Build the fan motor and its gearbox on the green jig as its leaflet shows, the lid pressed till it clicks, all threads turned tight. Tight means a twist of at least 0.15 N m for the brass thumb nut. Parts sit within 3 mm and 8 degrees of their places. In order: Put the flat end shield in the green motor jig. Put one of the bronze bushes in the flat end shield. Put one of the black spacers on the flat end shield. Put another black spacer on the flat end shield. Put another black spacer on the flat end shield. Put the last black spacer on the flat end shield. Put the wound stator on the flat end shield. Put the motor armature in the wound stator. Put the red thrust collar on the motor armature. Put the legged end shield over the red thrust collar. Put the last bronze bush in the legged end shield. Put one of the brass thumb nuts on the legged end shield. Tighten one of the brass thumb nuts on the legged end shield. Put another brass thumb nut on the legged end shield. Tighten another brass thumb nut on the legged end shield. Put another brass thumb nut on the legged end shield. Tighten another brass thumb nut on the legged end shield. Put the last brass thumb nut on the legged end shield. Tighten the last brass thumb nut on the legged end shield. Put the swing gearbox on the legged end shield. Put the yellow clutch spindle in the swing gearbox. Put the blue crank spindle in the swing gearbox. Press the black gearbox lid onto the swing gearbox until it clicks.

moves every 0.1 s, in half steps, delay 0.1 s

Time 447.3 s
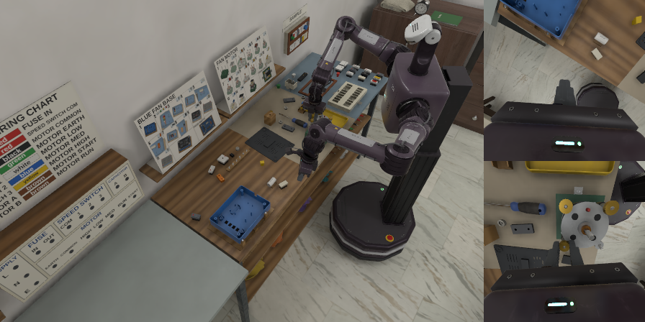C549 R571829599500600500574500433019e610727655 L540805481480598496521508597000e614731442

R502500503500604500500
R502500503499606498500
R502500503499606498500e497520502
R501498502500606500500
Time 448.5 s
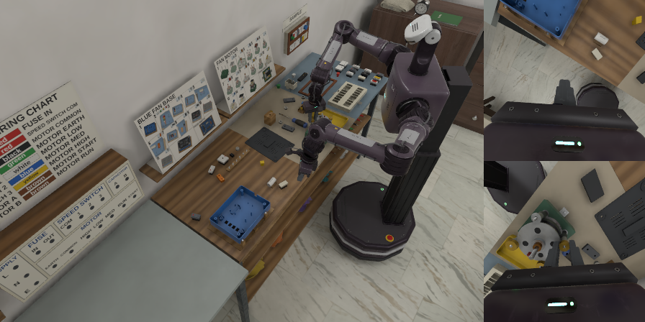C549 R571829599500600499401500487020e610733657 L540805481480598496521508597000e614730442

R506498501500604500500e497500495
R506500501499606498500e498496497
R504500499499604498500
R504500499499596498500e498500497
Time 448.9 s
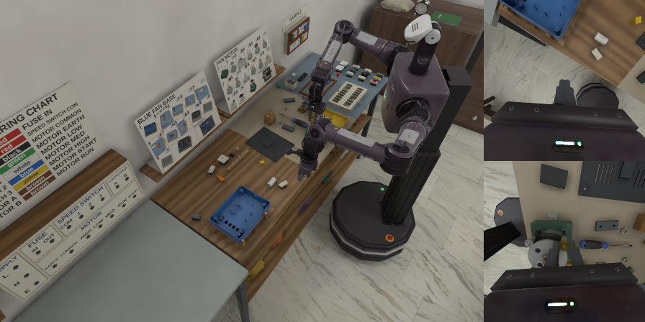C549 R571829599499600500427500568020e610734657 L540805481480598496521508597000e614731442

R504498502499560498500
R504498502500522500500
R503498500
hold
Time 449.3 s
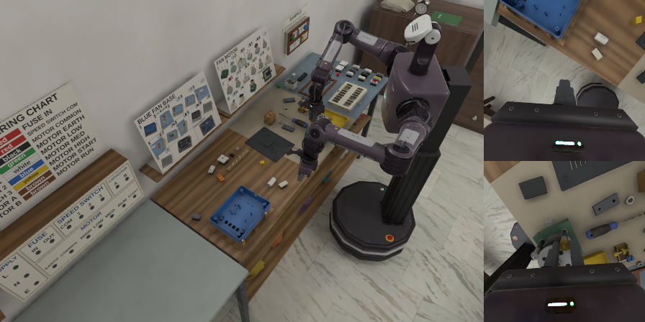C549 R571829599499600500448500585020e610733657 L540805481480598496521508597000e614731442

R503498500500500500510
hold
hold
hold
R501496502
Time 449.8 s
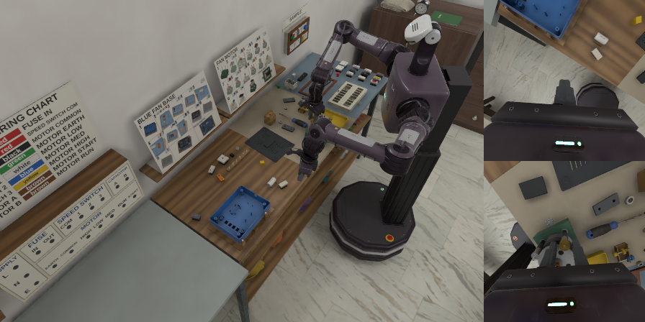C549 R572829599500600500448500585030e610733657 L540805481480598496521508597000e614731442

R501486502e502488499
R499472506e504480499
R486468525498502501500
R472474547497506502500
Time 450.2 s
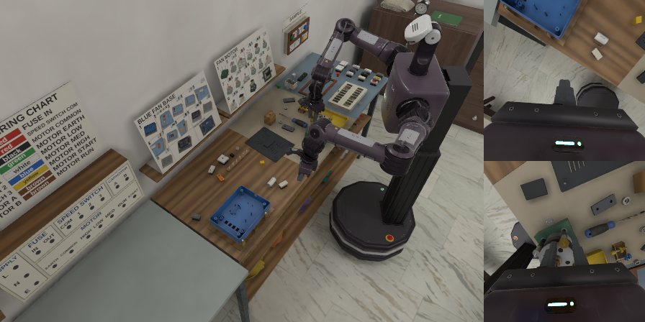C549 R570824601499600500448500586030e611730658 L540805481480598496521508597000e614731442

R455494568496514505500
R444514579495522511500
R440524584495528513500
R438522586493530515500
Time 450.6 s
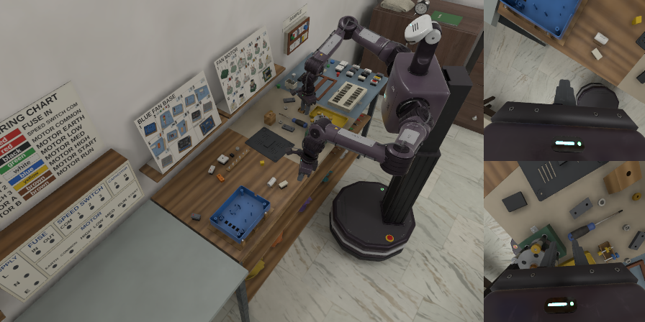C549 R558826617492600497462500593030e617733666 L540805481480598496521508597000e614731442

R439524583494532516500e515520521
R436526582497532517500e509518513
R432528577497532517500e503524508
R430530574497532517500e496526501
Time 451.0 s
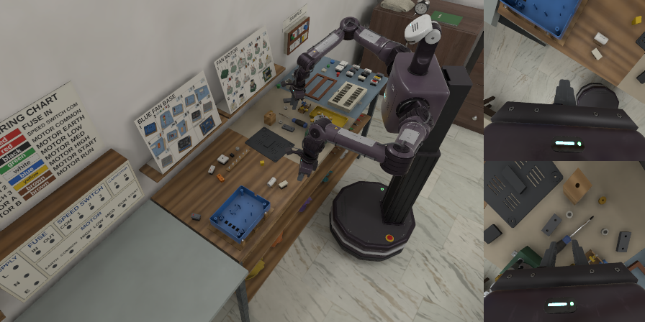C549 R544832635480598497485500599030e620737670 L540805481480598496521508597000e614731442

R424532569500532517500
R423536564500530517500
R427536557500524514500
R434532549501520512500
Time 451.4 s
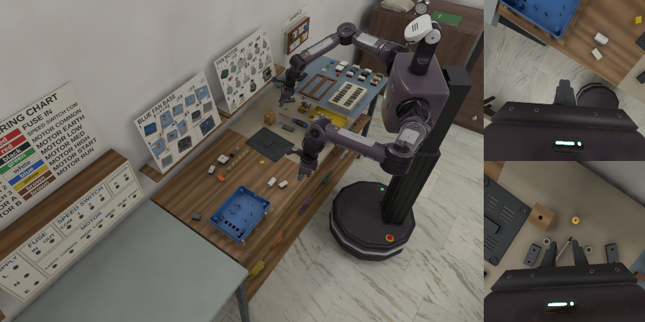C549 R528840650469595502507500600030e616744667 L540805481480598496521508597000e614731442

R449530536501512509500
R466530524501506504500
R484528512
R496522501
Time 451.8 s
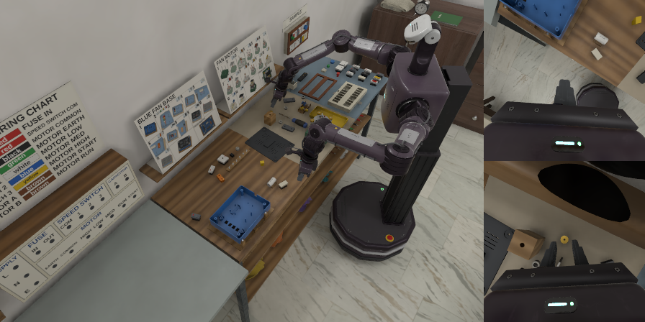C549 R519847657467594505514500599030e611750661 L540805481480598496521508597000e614731442

R503512498
hold
hold
R502512499e491506484 Le492490503
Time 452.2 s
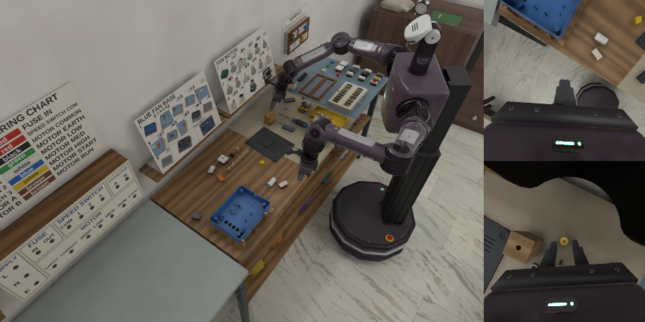C549 R519849656466594505514500599030e611751661 L540805481480598496521508597000e614731442

R500528497
R500538497
R502542499
R502532499500500503500
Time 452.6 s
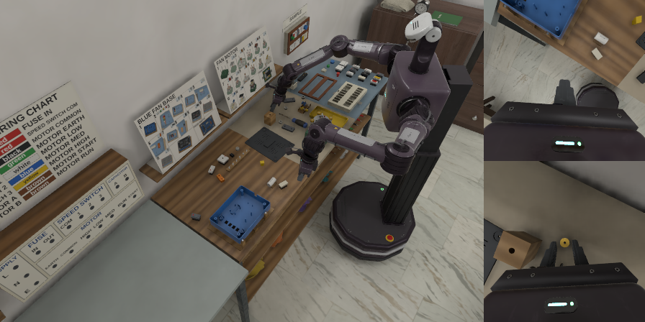C549 R519857656466594505514500599030e609756658 L540805481480598496521508597000e614730442

R504522499
R503510500
hold
hold
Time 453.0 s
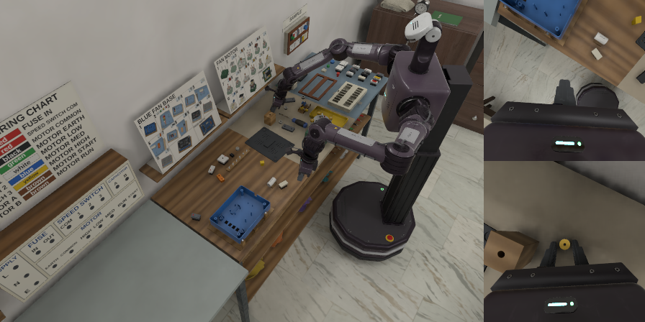C549 R519860656465594504513500599030e609758657 L540805481480598496521508597000e614730442

hold
R504498502500500500470
hold
hold
hold
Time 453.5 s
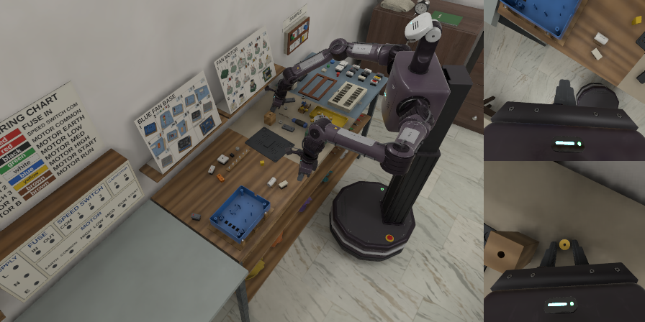C549 R519860656466594504513500599019e609758657 L540805481480598496521508597000e614730442

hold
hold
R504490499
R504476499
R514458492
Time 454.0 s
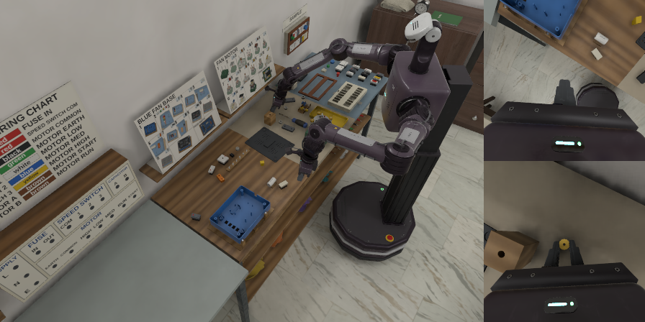C549 R519859656466594505514500599019e610756658 L540805481480598496521508597000e614730442

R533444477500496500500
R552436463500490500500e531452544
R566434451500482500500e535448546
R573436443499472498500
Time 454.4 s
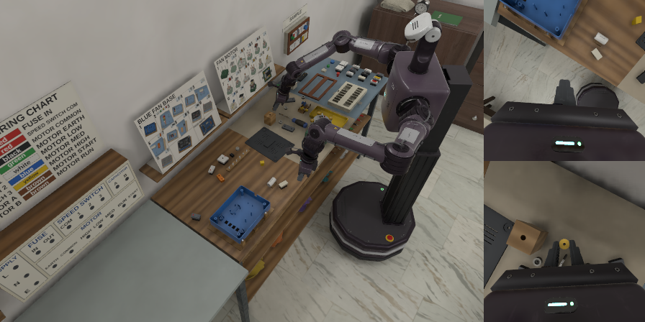C549 R526846650465594503508500600016e617746668 L540805481480598496521508597000e614730442

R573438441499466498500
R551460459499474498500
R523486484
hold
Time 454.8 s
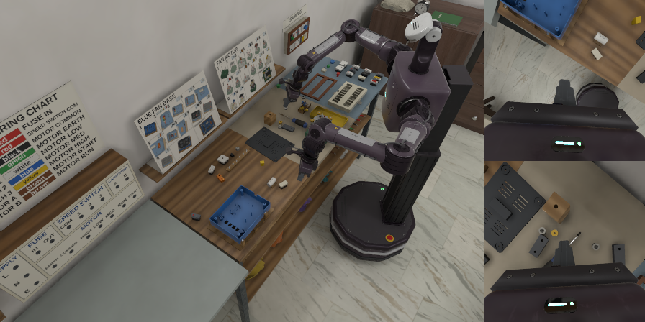C549 R538836640465594496490500599000e624741674 L540805481480598496521508597000e614730442

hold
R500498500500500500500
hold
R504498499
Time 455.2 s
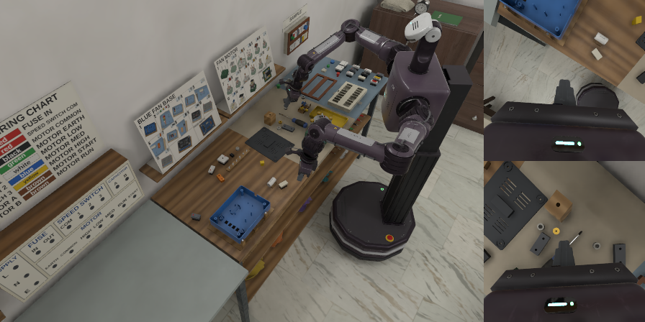C549 R538836639466594496489500599000e624741674 L539805481480598496521508597000e614730442

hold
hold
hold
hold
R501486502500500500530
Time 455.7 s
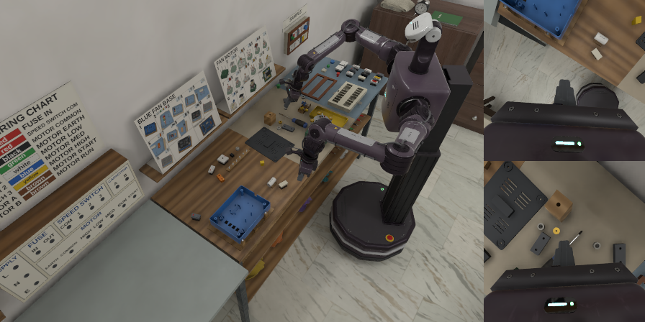C549 R539836639466594496489500599000e624741674 L540805481480598496521508597000e614730442

R500474500
R490474490500494497500
R479486478501488492500
R473512472504482488500
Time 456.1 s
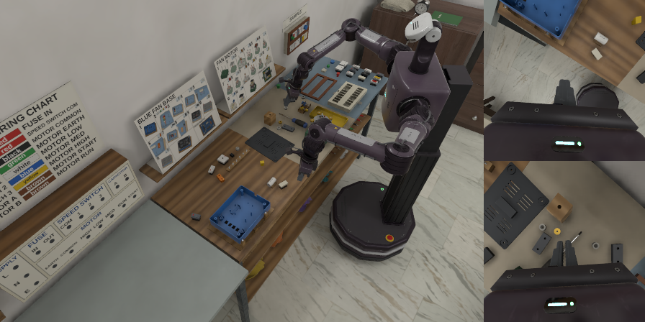C549 R537832638467594495486500599019e621740671 L540805481480598496521508597000e614730442

R475536471504476485500
R482546478504474485500
R491546487505478487500
R498544494503484490500
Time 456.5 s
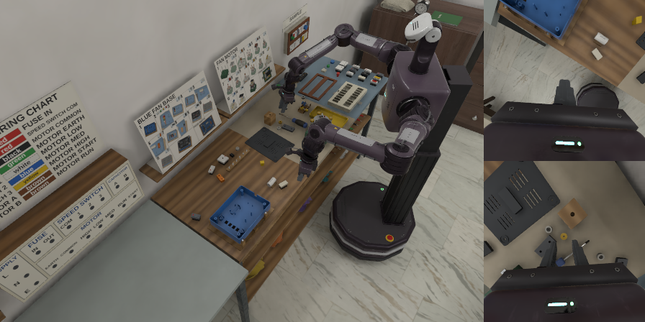C549 R532839633478597493471500596030e612742663 L539805481480598496521508597000e614730442

R502540499503488493500
R503532500
R503520500e490510485
R504510502e491504491
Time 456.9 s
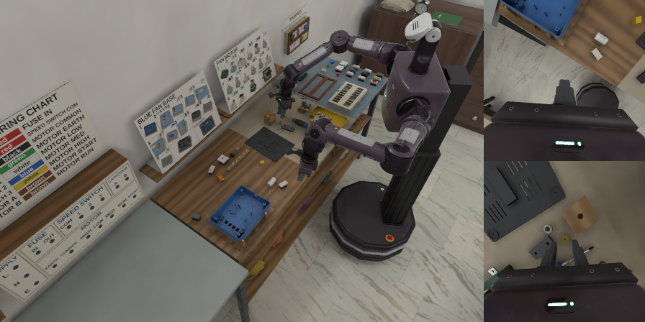C549 R531848632484599493462500593030e607747656 L540805481480598496521508597000e614730442

hold
hold
R501514502
R501530502
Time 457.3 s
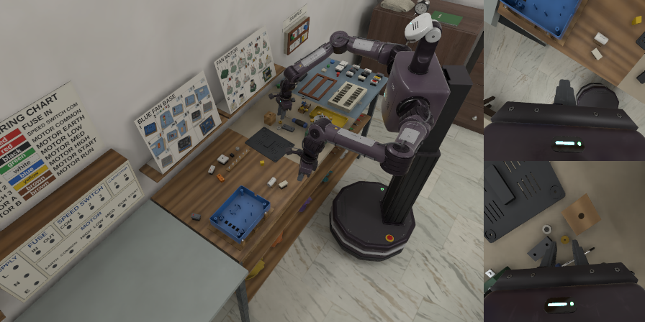C549 R531849632484598493462500593030e607747655 L540805481480598496521508597000e614730442

R504540502501500502500
R502540503
R501534502
R503524500
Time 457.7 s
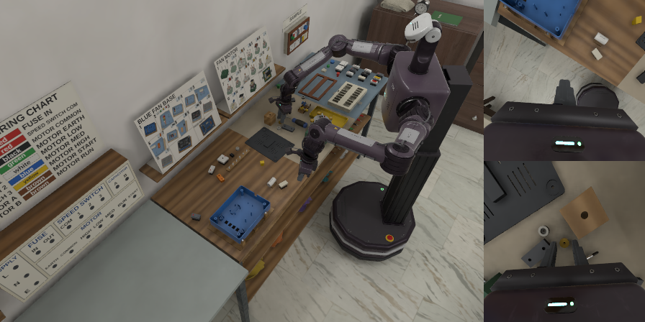C549 R531858632484598494462500593030e606753653 L540805481480598496521508597000e614730442

R503510500
R504502502
hold
hold
R503498500500500500470
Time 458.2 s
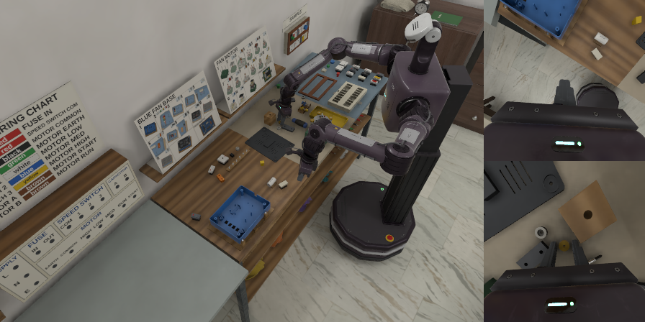C549 R531860632484598494462500593030e606754653 L540805481480598496521508597000e614730442

hold
hold
hold
hold
hold
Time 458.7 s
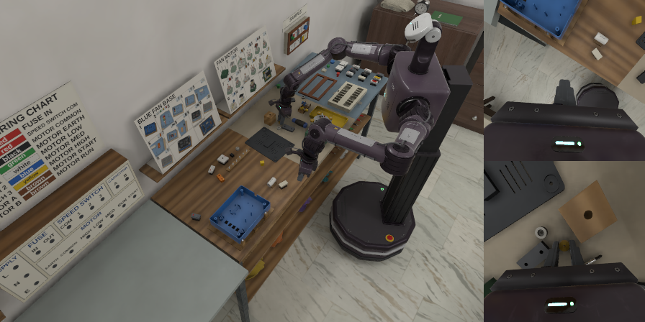C549 R531860632484598494462499593020e606754653 L540805481480598496521508597000e614730442

R503496500
R503484500
R504466499
R521448488500498500500e506466515
R539432475500492500500e517454527
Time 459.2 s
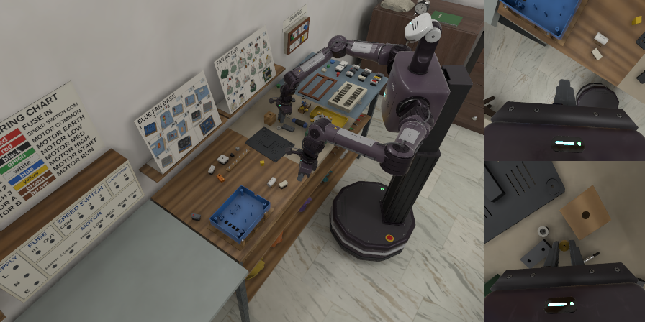C549 R532854631483598494462499592020e607749656 L539805481480598496521508597000e614730442

R553424465500482500500e523450535
R562422456499474498500e524452530
R565424454499468498500e526452526
R566426451499464498500
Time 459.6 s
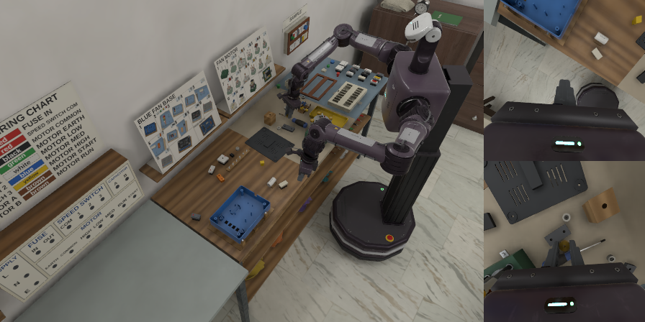C549 R544837621484598491446499584020e614738664 L540805481480598496521508597000e614730442

R571432447499464498500
R575438444500464500500
R580448440500462500500
R582454439499462498500e507472500
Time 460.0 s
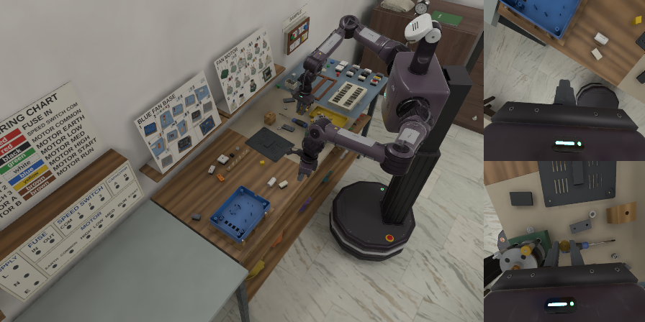C549 R560824609487598487425499566020e619731667 L540805481480598496521508597000e614730442

R585462437499464498500e504470495
R584470435500466500500e499480491
R579476439500470500500e494488487
R572480446499478498500
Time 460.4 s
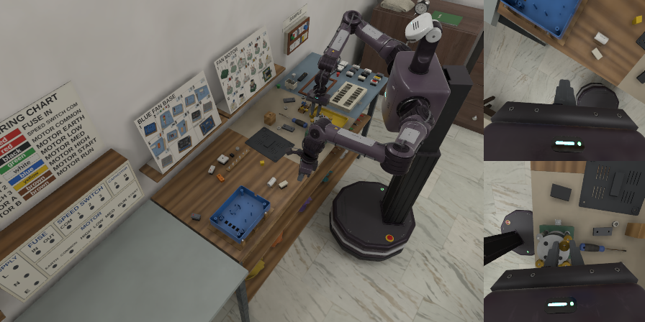C549 R577817595491598484411499545020e620725667 L540805481480598496521508597000e614730442

R555498461499486498500
R538514473
R521522488500498500500
R508522497
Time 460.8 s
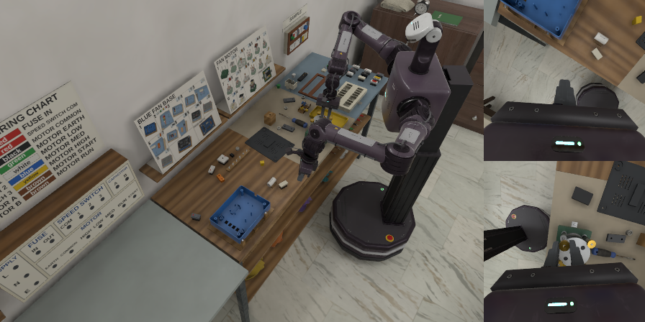C549 R586819588492598484408499539020e617726664 L540805481480598496521508597000e614730442

R503512500
hold
hold
hold
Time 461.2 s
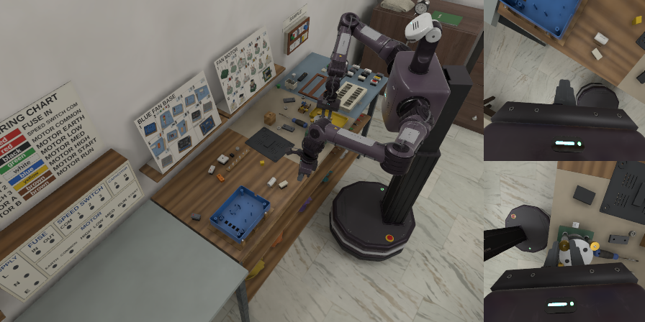C549 R586820588492598484408499539020e617727664 L540805481480598496521508597000e614730442

hold
R500500503
hold
hold
hold
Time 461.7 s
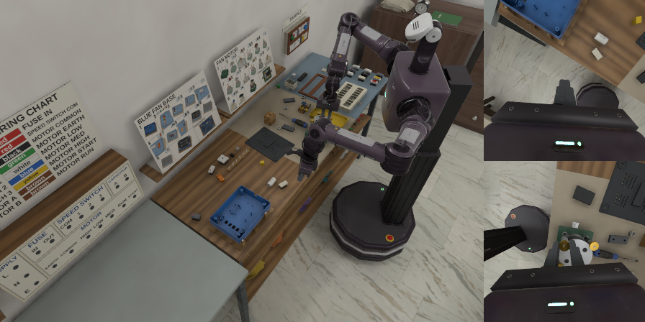C549 R585820588492598484408499539020e617727664 L540805481480598496521508597000e614730442

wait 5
R502500503
R502504503
R503510500
R503510500
R503510500
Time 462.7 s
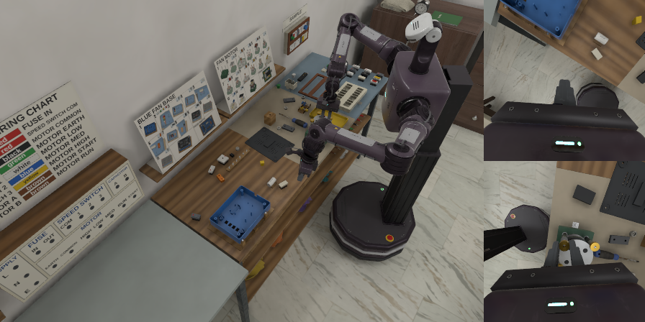C549 R585822588492598484408499539020e616728664 L540805481480598496521508597000e614730442

R503510500
R503510500
R501510502
R502510503
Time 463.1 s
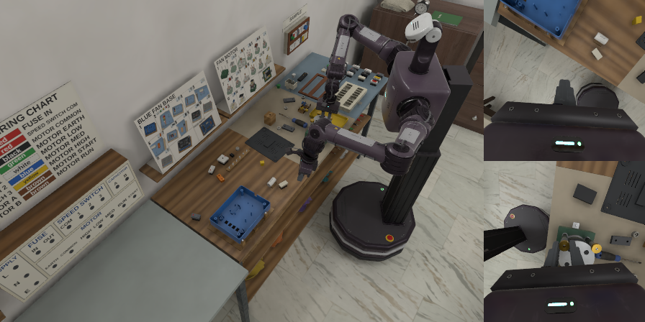C549 R585824588492598484408499539020e616729664 L540805481480598496521508597000e614730442

R504510502
R503510500
R501512502
R501510502e495500493
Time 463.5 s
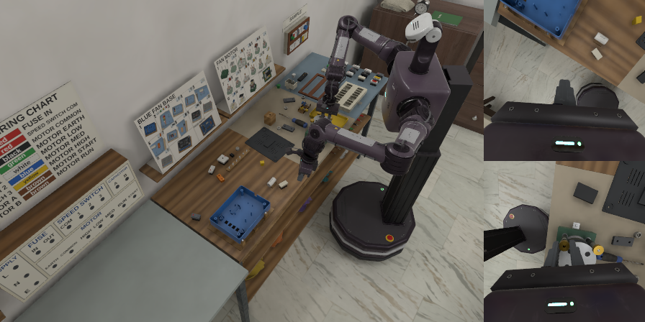C549 R585827588492598484408499539020e615731663 L540805481480598496521508597000e614730442

R502506503
hold
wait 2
R501500502
hold
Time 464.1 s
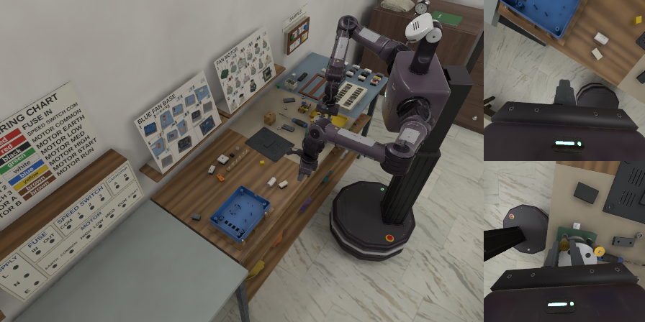C549 R585828588492598484408499539020e615730663 L540805481480598496521508597000e614730442

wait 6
R501498502500500500510
R501498502500500500509
hold
hold
hold
R504500502
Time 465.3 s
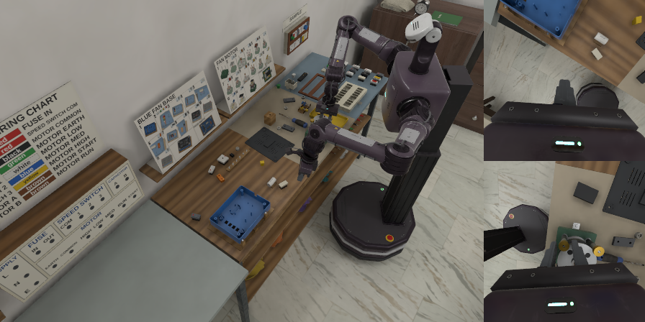C549 R585828588492598484408499539029e615730663 L540805481480598496521508597000e614730442

hold
R504500502502496499500
R504500502506490498500
R503500500510482497500
R503500500512474496500
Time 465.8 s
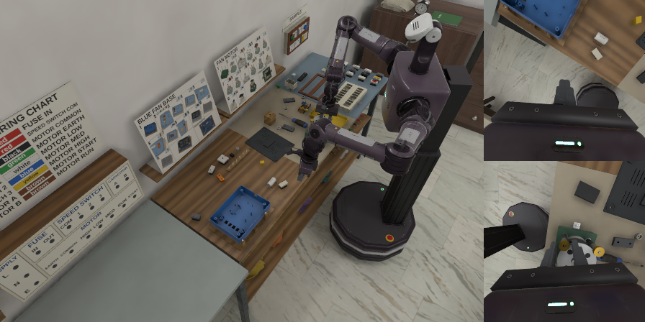C549 R585828588494599486407499536029e614730662 L540805481480598496521508597000e614730442

R501500502513472498500
R501498502513472498500
R503498500510476497500
R504498502510482497500
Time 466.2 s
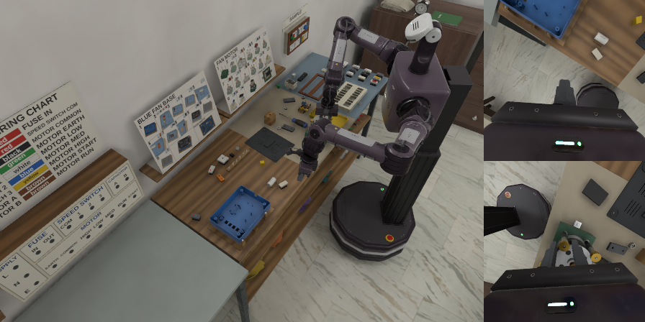C549 R585828588498600494401499516029e609727655 L540805481480598496521508597000e614730442

R502498503507488500500
R501498502504482499500
R501500502502446499500e497484485
R501500502500410500500
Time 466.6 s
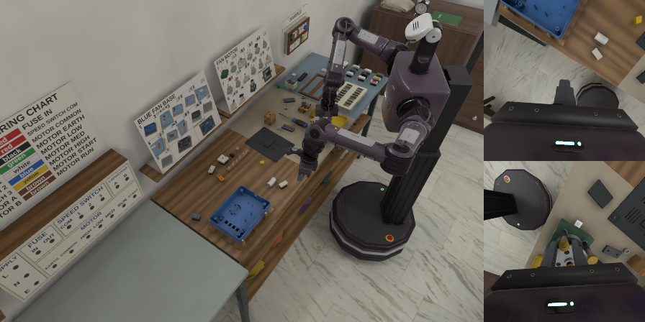C549 R585828588500600500400500502029e607726651 L540805481480598496521508597000e614730442

R504498502498394501500
R504498502500390500500e502476486
R501498502500392500500
R501498502498392501500e503474483
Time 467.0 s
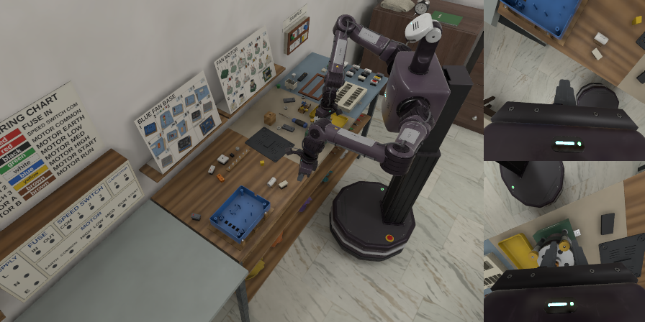C549 R585828588501600500432501426029e608720647 L540805481480598496521508597000e614730442

R503498500498392501500
R503498500498392501500
R502500503500392500500e503476480
R502500503501390502500
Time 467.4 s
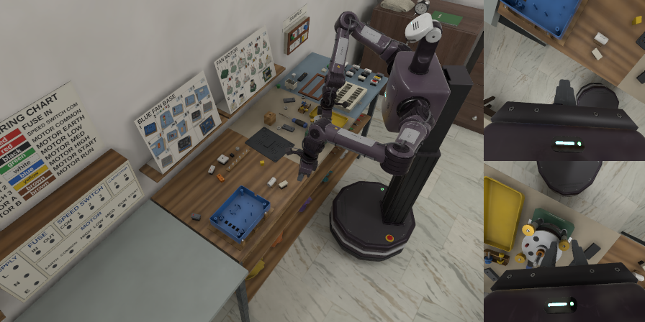C549 R585828588500600500508500400029e609714643 L540805481480598496521508597000e614730442

R503498500498392501500e500494493
R503498500498392501500
R502500503500392500500e497506500
R502500503500390500500
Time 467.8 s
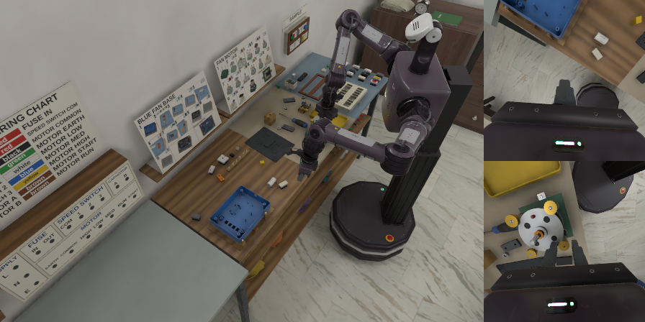C549 R585828588500600500572500430029e609712642 L540805481480598496521508597000e614730442

R501500502500390500500e498508504
R503498500498392501500
R504498502500392500500e498502501
R501498502501390502500
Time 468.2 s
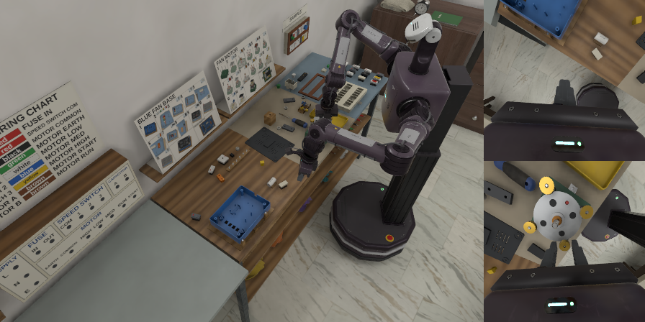C549 R585828588500600500599500516029e609712643 L540805481480598496521508597000e614730442

R501500502500392500500
R503498500500392500500
R503498500500392500500
R504500502500402500500
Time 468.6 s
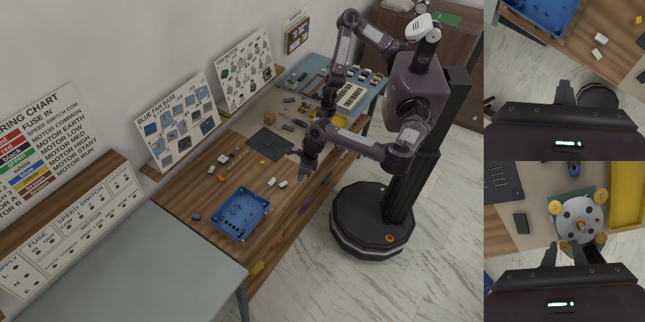C549 R585828588500600500563500577029e610709640 L540805481480598496521508597000e614730442

R502498503498442501500
hold
R501498502500498500500 L502498503
R501500502
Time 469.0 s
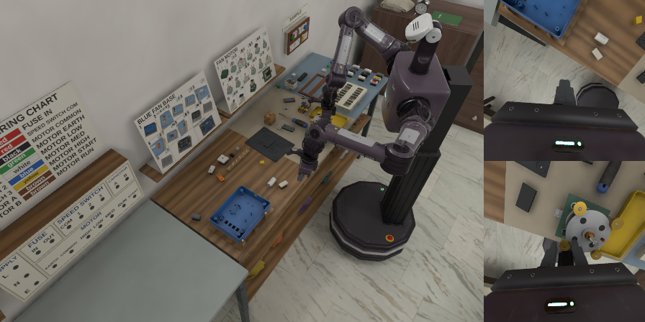C549 R585828588500600500522500598029e611706638 L540805481480598496521508597000e614730442

hold
hold
R501498502500500500471
hold
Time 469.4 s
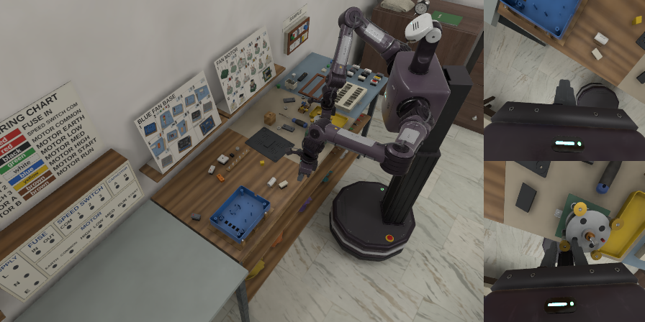C549 R585828588500600500522500598029e610707637 L540805481480598496521508597000e614730442

hold
hold
hold
R503500500500528500500
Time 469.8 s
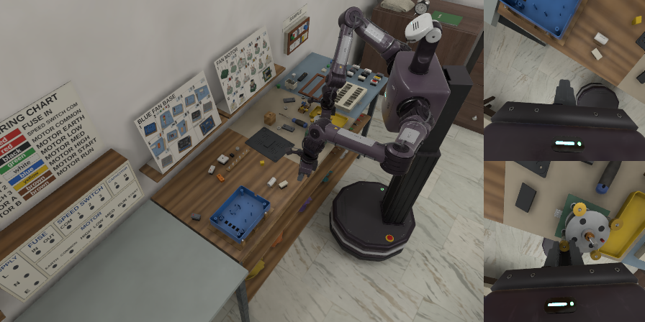C549 R585828588500600500522500598019e610706637 L540805481480598496521508597000e614730442

R503500500500572500500
R503500500498600501500
R503500500498608501500
R503500500500608500500
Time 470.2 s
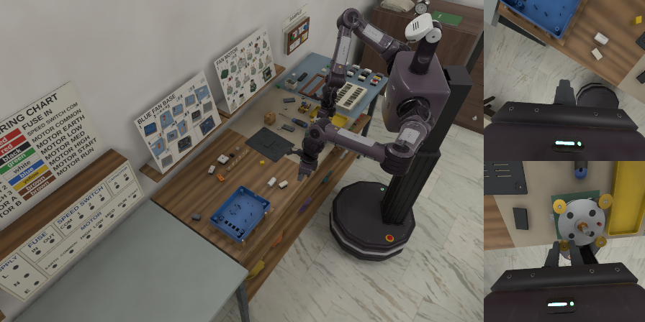C549 R585828588500600500577500563019e609711642 L540805481480598496521508597000e614730442

R503500500500608500500
R503500500498608501500e494526516
R503500500498608501500
R502500499500608500500
